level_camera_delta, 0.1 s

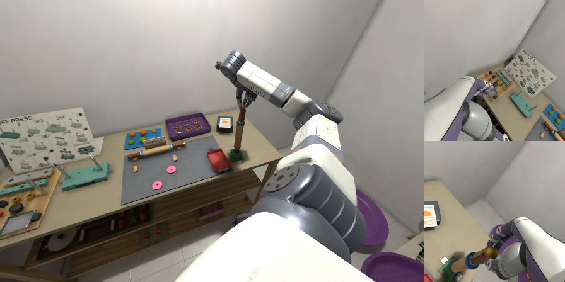R 149 362 649, 0 100 1, 80 0 60, 17, tips 13 29 124, 24 60 126, 6 63 125, -10 43 56, -22 42 51. L -564 257 17, 17 58 80, 98 -18 -8, 96, tips 15 12 123, 21 -106 124, 4 -106 125, -13 -107 122, -28 -104 102. Base. Head -49 42. Camera 723, 0 67 74, 100 0 0

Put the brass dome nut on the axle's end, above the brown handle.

R500501500500508500485t503512497i499492497m500494498r500499501l500500500 L501499500 B500500500
